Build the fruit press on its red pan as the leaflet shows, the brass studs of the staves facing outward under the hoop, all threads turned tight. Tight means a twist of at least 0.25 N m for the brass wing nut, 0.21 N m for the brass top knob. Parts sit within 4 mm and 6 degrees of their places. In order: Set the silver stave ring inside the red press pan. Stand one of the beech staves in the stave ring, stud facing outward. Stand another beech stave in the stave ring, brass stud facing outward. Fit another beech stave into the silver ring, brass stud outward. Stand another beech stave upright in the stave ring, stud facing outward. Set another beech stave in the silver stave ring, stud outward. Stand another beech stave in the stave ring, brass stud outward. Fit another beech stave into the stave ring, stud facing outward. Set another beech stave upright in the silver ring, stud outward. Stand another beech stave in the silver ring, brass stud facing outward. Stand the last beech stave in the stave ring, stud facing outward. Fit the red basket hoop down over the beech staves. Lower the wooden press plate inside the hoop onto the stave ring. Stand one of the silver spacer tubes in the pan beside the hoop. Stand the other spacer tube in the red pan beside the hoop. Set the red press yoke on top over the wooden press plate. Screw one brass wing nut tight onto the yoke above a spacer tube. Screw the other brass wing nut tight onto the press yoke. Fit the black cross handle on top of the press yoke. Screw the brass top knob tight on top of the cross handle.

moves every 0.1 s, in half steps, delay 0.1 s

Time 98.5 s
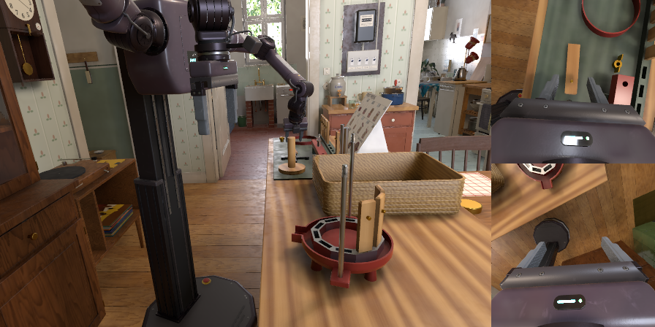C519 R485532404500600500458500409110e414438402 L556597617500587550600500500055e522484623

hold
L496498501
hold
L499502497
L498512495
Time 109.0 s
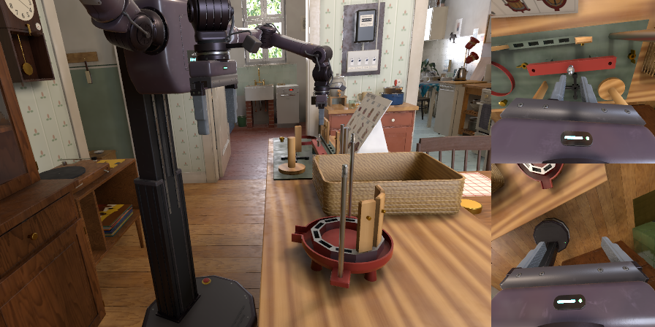C519 R485532404500600500458500409110e414437402 L583571585500600500472500404027e524472621

hold
hold
hold
L499498502
hold
hold
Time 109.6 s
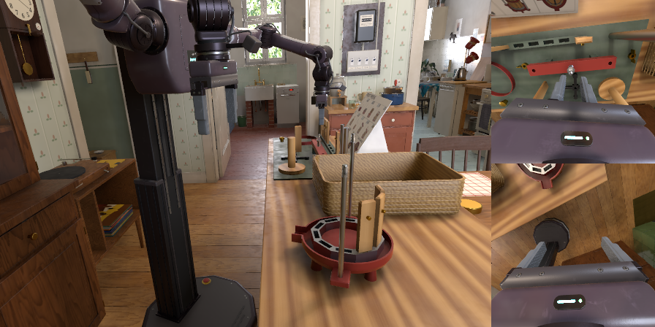C519 R485532404500600500458500409110e414437402 L583571585500600500472500404027e524472621

hold
B500500504
B501498516
B503496534
B505494549
L498500499 B506493558
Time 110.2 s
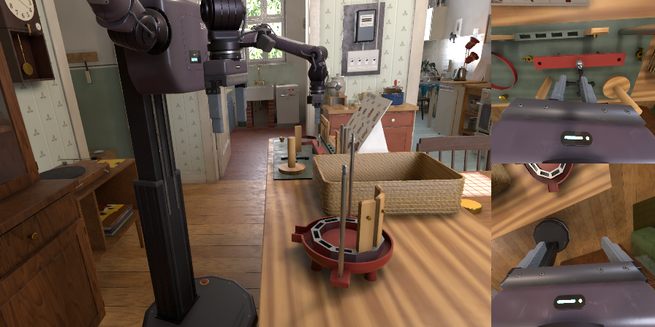C519 R493532406500600500465500406110e420437400 L578570595500600500479500402027e520472625

B506493559
B505493554
B504495543
B502497527
hold
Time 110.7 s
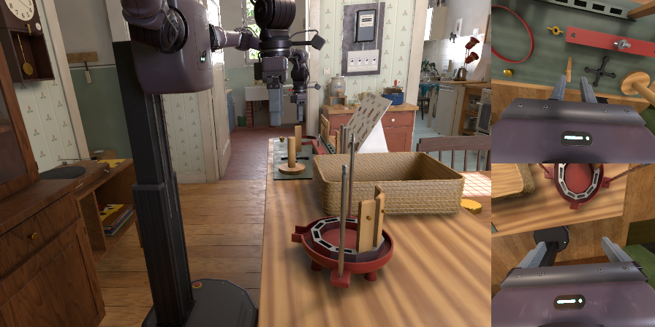C519 R518532417500600500484500401110e450437396 L562571618500600500500500400027e496472637

hold
hold
hold
hold
hold
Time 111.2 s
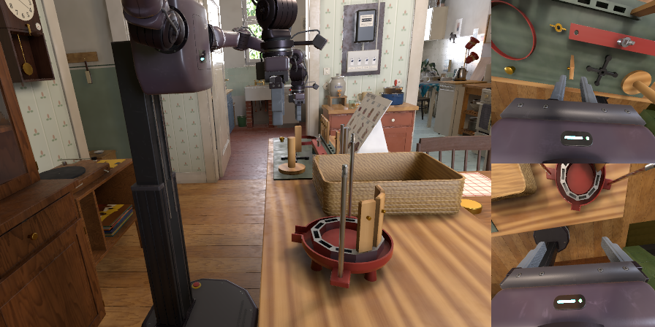C519 R517532417500600500484500401110e450437396 L562571618500600500499500400027e496472637

hold
hold
L496510501
L497526501
L497544503
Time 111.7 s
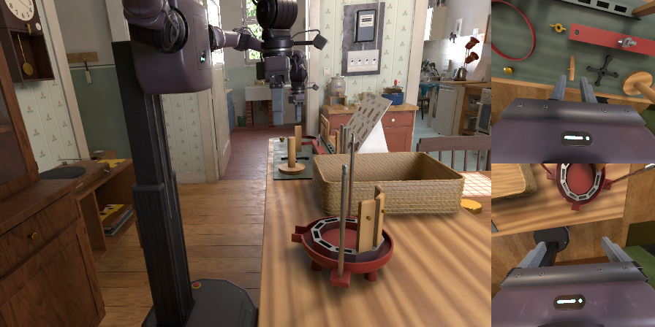C519 R517532417500600500484500401110e450437396 L562574619500600500500500400027e497473637

L497552501
L497546501
L497532501
L496514499
L497502497
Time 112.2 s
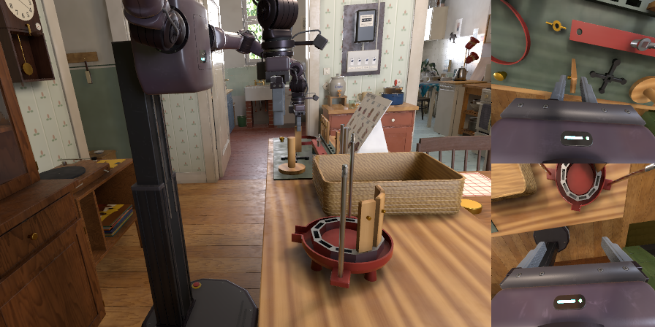C519 R518532417500600500484500401110e450437396 L562584619500600500499500400027e500476635

hold
hold
L498498499500500500472
hold
hold
hold
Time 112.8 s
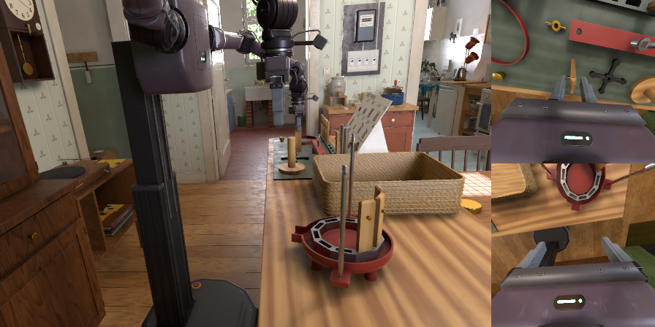C519 R517532417500600500484500401110e450437396 L562584619500600500499500400027e500476635

hold
hold
hold
hold
L498496499
L498482499
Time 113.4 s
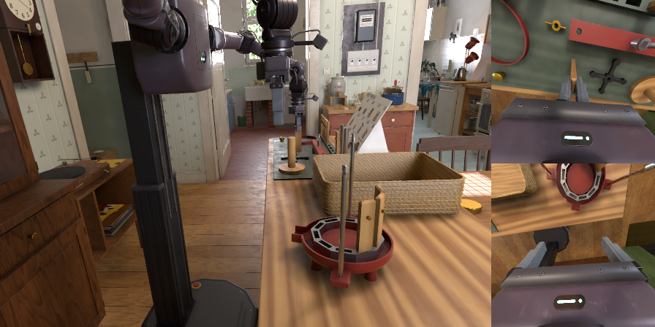C519 R517532417500600500484500401110e450437396 L562584619500600500499500400009e500476635

L498466495
L500460483500502500500
L504460465
L510458436500504500500
L515456410500508500500
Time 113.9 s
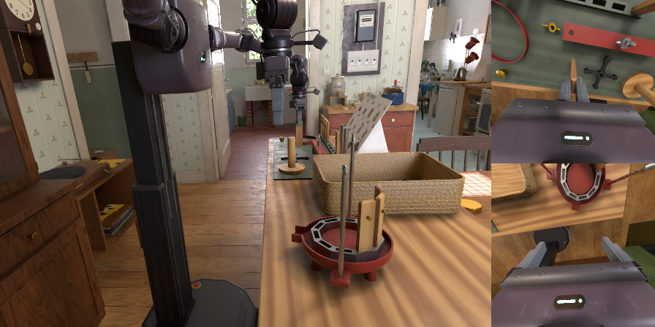C519 R517532417500600500484500401110e450437396 L563575613500600500498500400009e499474636

L518454394500510500500e549478464
L520452388500508500500
L519452386500510500500
L519454386500512500500
L525456388500518500500
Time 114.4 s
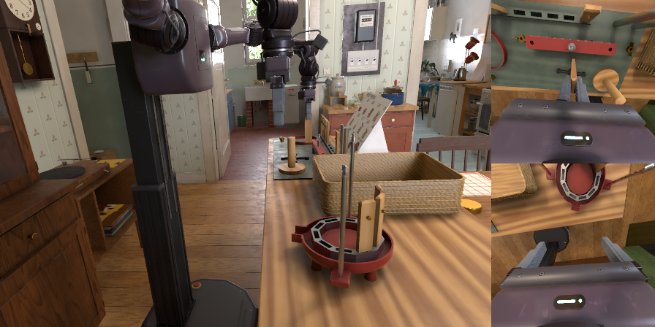C519 R518532417500600500484500401110e450438396 L569563583500600500489500401009e511469626

L529458389500524500500e560460420
L529464400500526500500e553458417
L528470415500526500500
L518478436498518499500
L511484462498510499500
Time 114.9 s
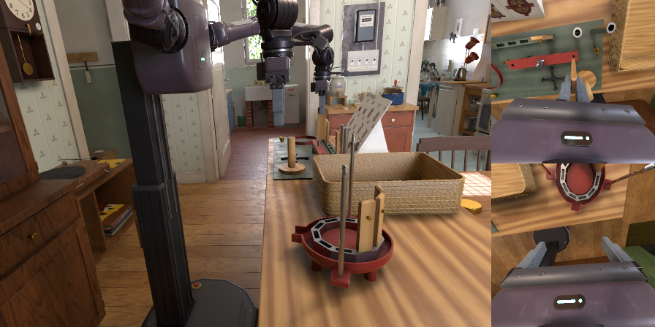C519 R518532416500600500484500401110e450437396 L577553554500600500466500406009e526461604

L505492487
hold
hold
L497500501
hold
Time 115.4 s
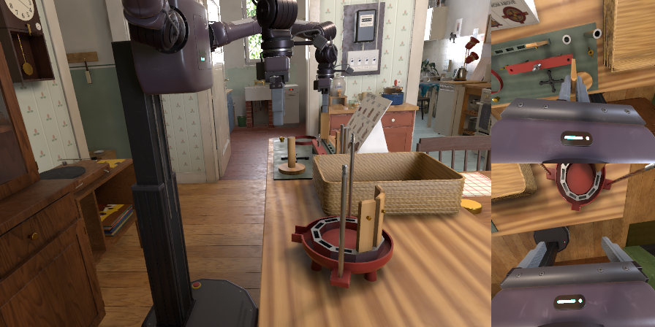C519 R517532417500600500484500401110e449437396 L578552552500600500465500406009e527460602

hold
B501498496
B502491485
B504482469
B506473454
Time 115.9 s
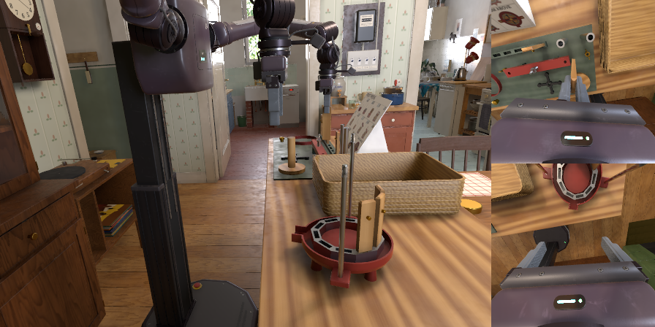C519 R514532413500600499481499402110e447437394 L579552546500600499462499408009e529460599

B508465443
B508460436
B508459432
B508460433
B507463438
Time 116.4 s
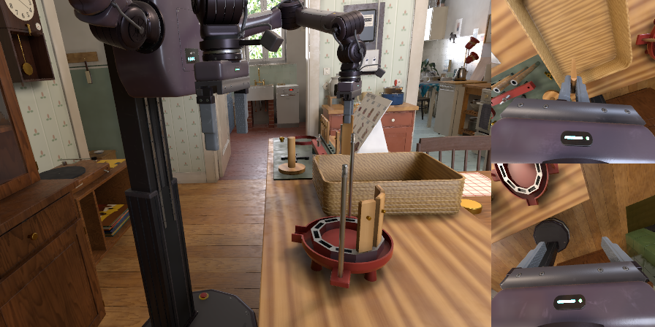C519 R487533374500600500459500409110e419438374 L581552488500600500441500419009e544460556

B506469448
B505476459
B503485474
B501494489
hold
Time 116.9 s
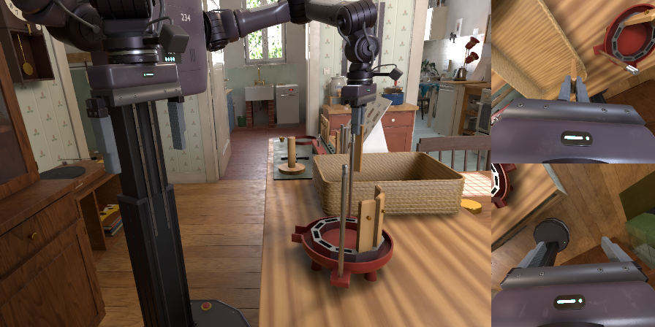C519 R463533354500600500445500417110e393437364 L574552452500600500429500429009e549460520

hold
hold
hold
hold
hold
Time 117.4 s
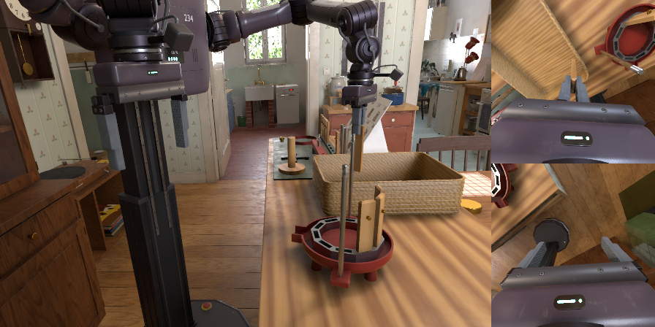C519 R464532355500600500445500417110e393437364 L575552453500600499429499429009e549460520

hold
hold
hold
L503498491
L506498470500502500500
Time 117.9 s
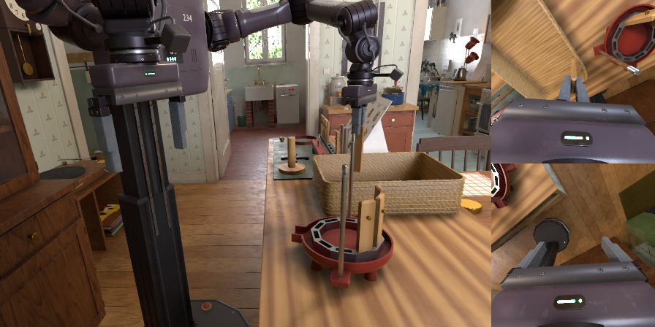C519 R464532355500600500445500417110e393437364 L575552452500600500429500429009e549460518

L509500446500508500500
L510504425500512500500
L499508406500516500500
L488514396499520497500
L474528400499518497500
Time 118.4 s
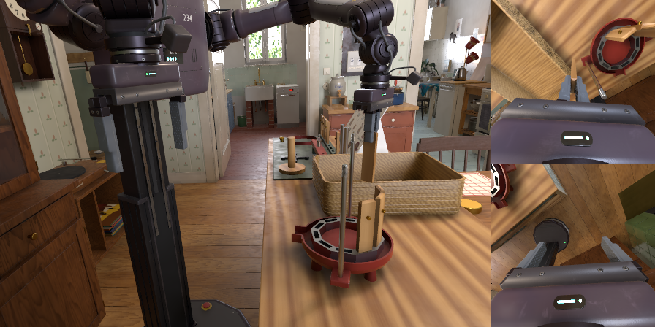C519 R464532354500600500445500417110e393437364 L576554432499600500422499437009e547462500

L463540408500514500500
L461542425498512499500
L469540444499508497500
L480536472498504499500
L488528492
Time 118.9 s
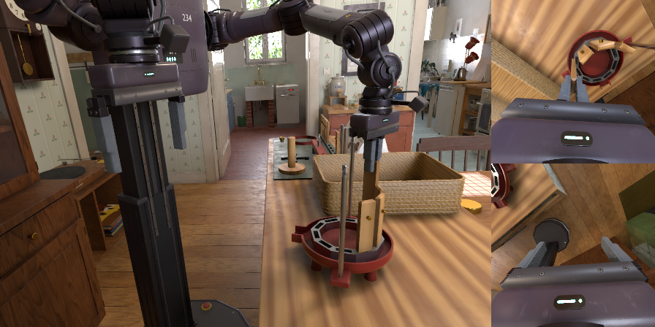C519 R463532354500600500445500417110e393437364 L567565410500600500415500447009e537471476

L497514501
hold
L498498506
hold
hold
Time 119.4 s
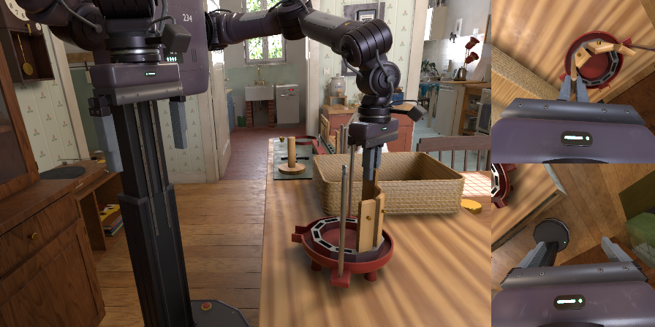C519 R464532355500600500445500417110e393437364 L567568409500600499415499447009e535474474

hold
L499498508
L499498510
hold
hold
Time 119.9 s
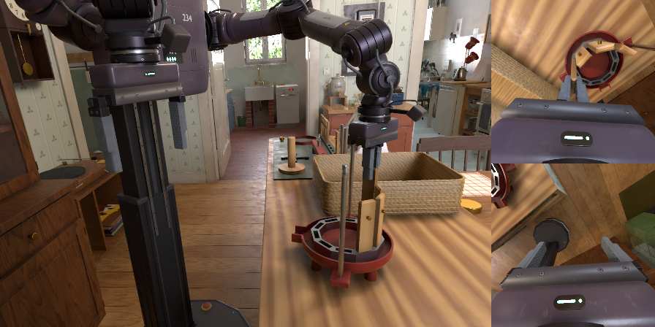C519 R464532354500600500445500417110e393437364 L567568410500600499415499447009e536474475

hold
L492504504
L490510503
L492512504
L497510503
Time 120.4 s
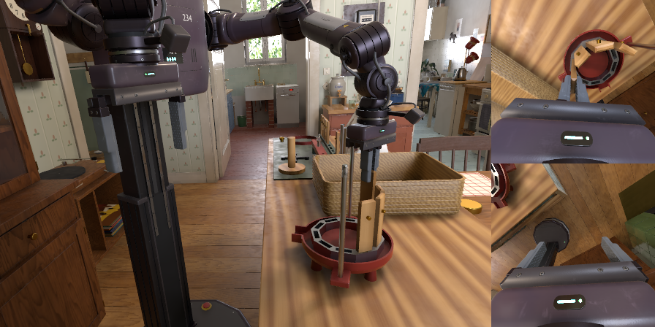C519 R463532354500600500445500417110e393437364 L566570409500600499415499447009e536475474

L499510504
L498508506
L496504505
L498500506500500500500
hold
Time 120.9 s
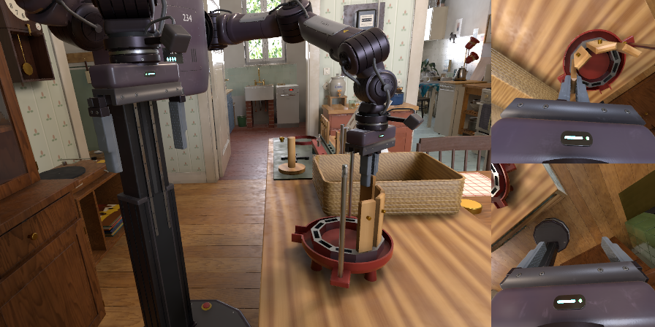C519 R464532354500600500445500417110e393437364 L566572409500600500415500447009e535476474

hold
L499506504
L499516504
L496518505
L496516505
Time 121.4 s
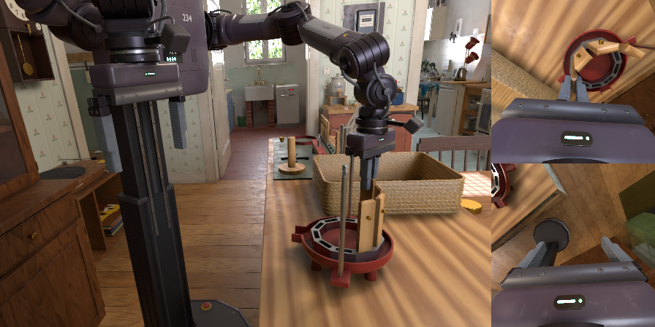C519 R463532354500600500445500417110e393437364 L566574409500600500415500447009e535477473

hold
hold
L498502506500500500519
hold
hold
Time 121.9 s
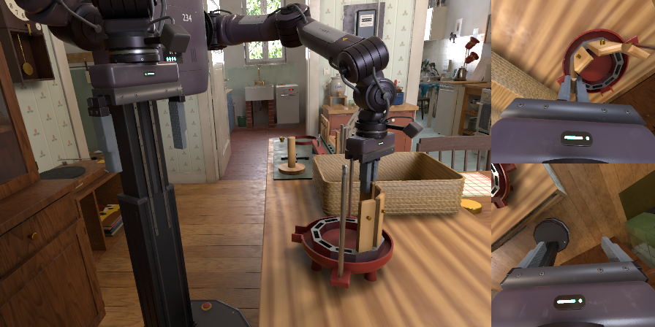C519 R463532355500600500445500417110e393437364 L566576409500600500415500447009e534479473

hold
hold
hold
L496494505
L496480505
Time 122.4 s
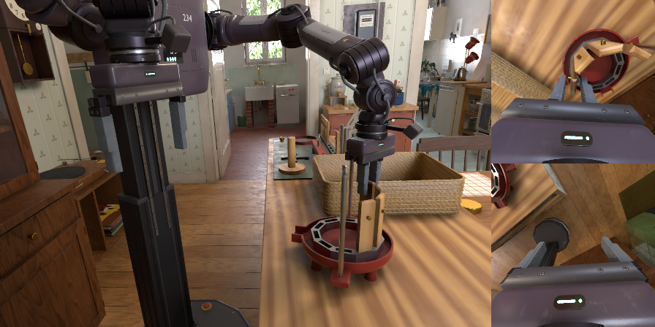C519 R464532354500600500445500417110e393437364 L566576409500600500415500447028e534479473

L498466506
L504460512
L508460524
L523460544497502501500
L534460565496506501500
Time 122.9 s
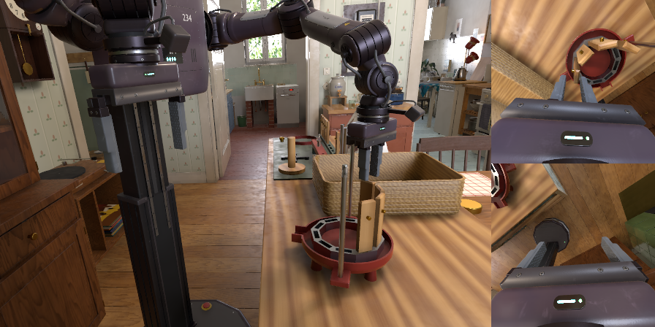C519 R463532354500600500445500417110e393437364 L568567412500600500415500448028e537473476

L546458586496506501500
L552456599496506501500
L554456604494508500500e525464590
L554460606494508500500
L551464607496508501500
